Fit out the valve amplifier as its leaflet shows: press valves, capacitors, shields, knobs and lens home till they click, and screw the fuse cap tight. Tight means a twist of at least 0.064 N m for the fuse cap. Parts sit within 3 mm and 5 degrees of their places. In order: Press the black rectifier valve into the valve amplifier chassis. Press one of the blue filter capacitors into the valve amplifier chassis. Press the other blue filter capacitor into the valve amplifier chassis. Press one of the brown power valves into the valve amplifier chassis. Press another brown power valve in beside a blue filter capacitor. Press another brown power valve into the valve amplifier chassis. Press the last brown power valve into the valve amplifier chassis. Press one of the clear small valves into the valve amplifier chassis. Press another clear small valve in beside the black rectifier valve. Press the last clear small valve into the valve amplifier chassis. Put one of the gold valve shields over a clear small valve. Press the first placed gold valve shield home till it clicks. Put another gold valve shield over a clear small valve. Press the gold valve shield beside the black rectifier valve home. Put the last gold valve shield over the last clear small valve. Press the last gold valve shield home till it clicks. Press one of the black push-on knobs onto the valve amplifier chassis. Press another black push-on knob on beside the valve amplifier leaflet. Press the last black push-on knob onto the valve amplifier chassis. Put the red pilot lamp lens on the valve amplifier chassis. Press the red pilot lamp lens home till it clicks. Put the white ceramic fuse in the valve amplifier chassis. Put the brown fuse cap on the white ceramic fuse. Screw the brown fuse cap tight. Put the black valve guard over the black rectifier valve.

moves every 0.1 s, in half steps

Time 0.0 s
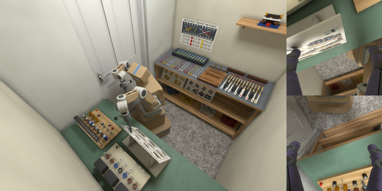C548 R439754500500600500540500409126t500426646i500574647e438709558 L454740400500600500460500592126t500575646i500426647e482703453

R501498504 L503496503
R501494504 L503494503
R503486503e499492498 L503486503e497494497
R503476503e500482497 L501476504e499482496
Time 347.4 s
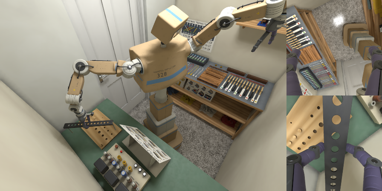C548 R379725393500600500507500400033t500476645i500526646e398619433 L670609443500600500411500454126t500575646i500426647e619577471

R544494469499460498500
R543494470500462500500
R544492469500460500500
R543492470500462500500
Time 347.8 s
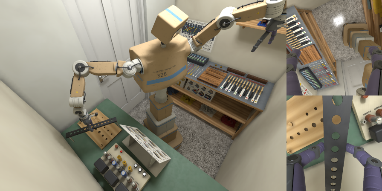C548 R388724386500600500535500406033t500476645i500526646e399618429 L670609443500600500411500454126t500575646i500426647e619577471

R540492470500462500500
R540494467499460498500
R540494467499458498500
R540494467500460500500
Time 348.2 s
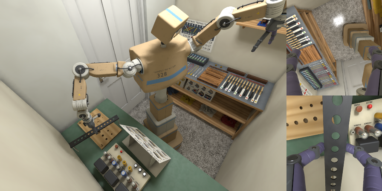C548 R397724379501600500560500420033t500476645i500526646e400619423 L670609443500600500411500454126t500575646i500426647e619577471

R539492466500462500500
R541492464500462500500
R538492464498460501500
R536494465498460501500
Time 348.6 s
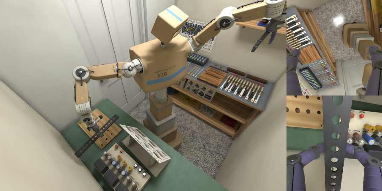C548 R405723371500600500580500440033t500476645i500526646e401622417 L670609443500600500411500454126t500575646i500426647e619577471

R536494465500460500500
R538494464500460500500
R537492462499460498500
R536492461500460500500
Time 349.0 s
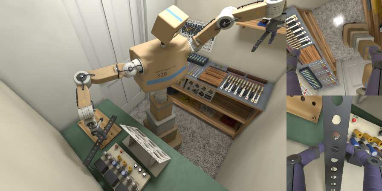C548 R412722363500600500594500466033t500476645i500526646e403626411 L670609443500600500411500454126t500575646i500426647e619577471

R536492461500460500500
R534494462500462500500
R531494462498462501500
R533494460498460501500
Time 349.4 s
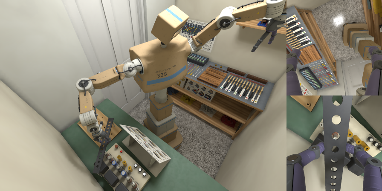C548 R419722354500600500600500494033t500476645i500526646e406634404 L670609443500600500411500454126t500575646i500426647e619577471

R534494462500460500500
R529494466499466498500e526528461
R524494469500470500500e526514465
R523492470498472501500e526500465
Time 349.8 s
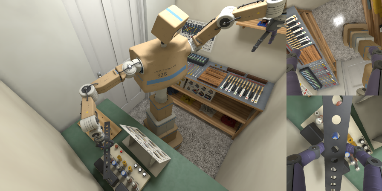C548 R424722346501600501598499518033t500476645i500526646e411640396 L670609443500600500411500454126t500575646i500426647e618576471

R525492466498468501500e531498462
R527492460498462501500e538494454
R529492456498460501500e545498454
R531490454498462501500e550496453
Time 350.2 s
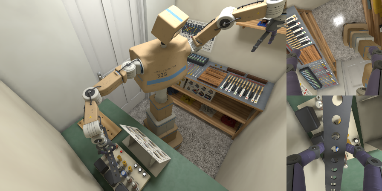C548 R430721337500600500590500544033t500476645i500526646e419639388 L670609443500600500411500454126t500575646i500426647e619577471

R530492457500462500500e555492451
R528494457498460501500e557486452
R526500455497460500500e564490455
R526514458498462501500e574498455
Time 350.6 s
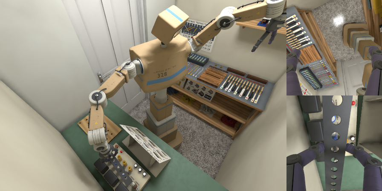C548 R436722327501600500574499567033t500476645i500526646e430637379 L670609443500600500411500454126t500575646i500426647e618577471

R518546471498474501500e565520463
R510570487498488501500e550540477
R502574499
R501562504
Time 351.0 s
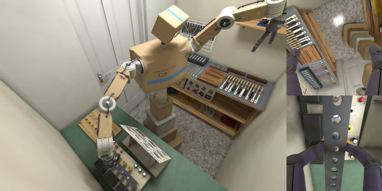C548 R437736324500600501568499574033t500476645i500526646e441643374 L670609443500600500411500454126t500575646i500426647e618576471

R500540507
R502524506
R502506506
hold
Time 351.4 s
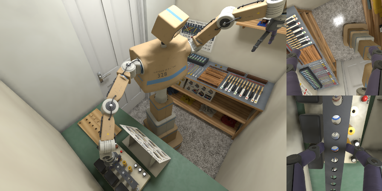C548 R437741324500600500568500573033t500476645i500526646e444648374 L670609443500600500411500454126t500575646i500426647e618577471

hold
R499494506500498500500
hold
R502494506
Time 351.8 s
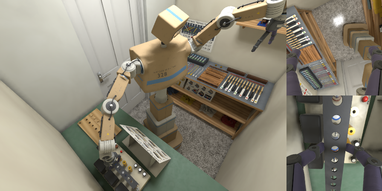C548 R437741324500600500567500574033t500476645i500526646e444648374 L670609443500600500411500454126t500575646i500426647e618577471

hold
hold
R503494508
R504492509
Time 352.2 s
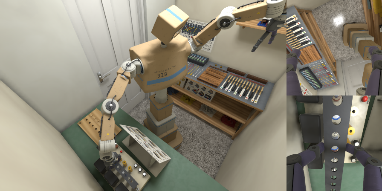C548 R437741324500600500567500574033t500476645i500526646e444648374 L670609443500600500411500454126t500575646i500426647e618577471

hold
hold
hold
R500506507
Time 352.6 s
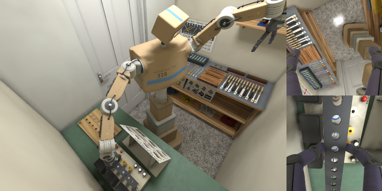C548 R438741324500600500567500574033t500476645i500526646e443647374 L670609443500600500411500454126t500575646i500426647e618577471

R499516508
R498518507
R499514506499500498500
R502510506
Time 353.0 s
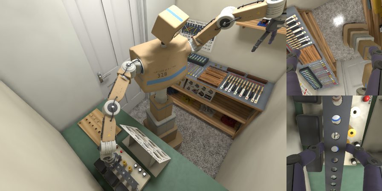C548 R437746324501600500567499574033t500476645i500526646e445651374 L670609443500600500411500454126t500575646i500426647e618577471

R500508507
R502506506
R502504506
hold
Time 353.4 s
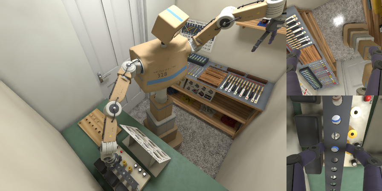C548 R437748324501600500567499574033t500476645i500526646e446653374 L670609443500600500411500454126t500575646i500426647e618577471

R502496506
hold
hold
R500502507
R500510507
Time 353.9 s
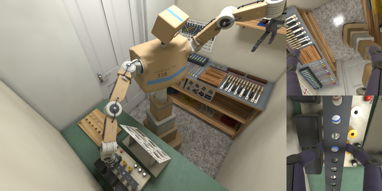C548 R437749324501600500567499574033t500476645i500526646e447654374 L670609443500600500411500454126t500575646i500426647e618576471

R502518506
R502520506
R502516506
R502510506
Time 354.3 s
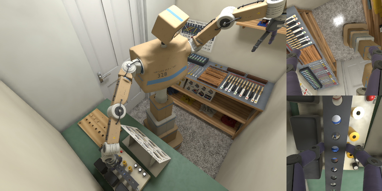C548 R437754324501600500567499574033t500476645i500526646e451659374 L670609443500600500411500454126t500575646i500426647e618577471

hold
hold
R502498506 L501500504
hold
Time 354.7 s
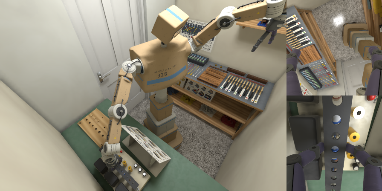C548 R437754324501600500567499574033t500476645i500526646e452660374 L670609443500600500411500454126t500575646i500426647e618577471

hold
Rt500519493i500470489
R502496506t500507498i500489497
Rt500499500i500501500
Rt500497500i500503500
Rt500495500i500504500
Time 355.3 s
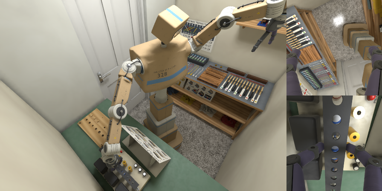C548 R437754324501600500567499574039t500473646i500529646e452660374 L670609443500600500411500454126t500575646i500426647e618577471

Rt500490500i500508500
R500494507t500495500i500503500
R500484507t500491500i500508500
R500470507
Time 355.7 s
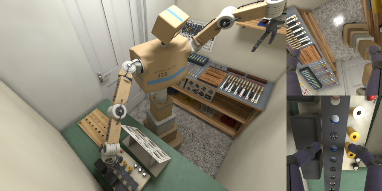C548 R437753324501600500567500574055t500464646i500535646e452659374 L670609443500600500411500454126t500575646i500426647e618577471

R506448511
R513422518
R533422540503500500500t500487500i500513500
R554442565t500483500i500517500
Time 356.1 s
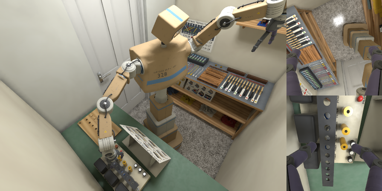C548 R441740329500600500567500574074t500454646i500545647e437647376 L670609443500600500411500454126t500575646i500426647e618576471

R565462576500500500500t500486500
R567472575500500500500
R561480567
R547486555i500501500
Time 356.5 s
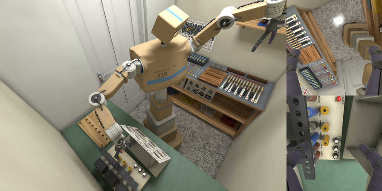C548 R454735342500600499567501574094t500444646i500555646e426644383 L670609443500600500411500454126t500575646i500426647e619577471

R534490542
R520492527
R512494516
hold
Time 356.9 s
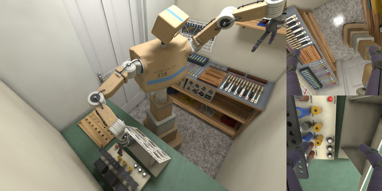C548 R457734347500600500567500574095t500444646i500555646e425643383 L670609443500600500411500454126t500575646i500426647e618577471

hold
hold
hold
hold
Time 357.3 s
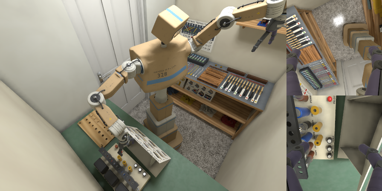C548 R457734347500600500567500574095t500444646i500555646e425643383 L670609443500600500411500454126t500575646i500426647e618577471

R500498503
hold
R500498503
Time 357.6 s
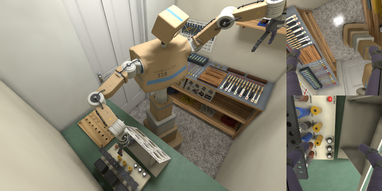C548 R457734347500600500567500574095t500444646i500555646e425643383 L670609443500600500411500454126t500575646i500426647e618577471

hold
hold
hold
hold
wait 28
done
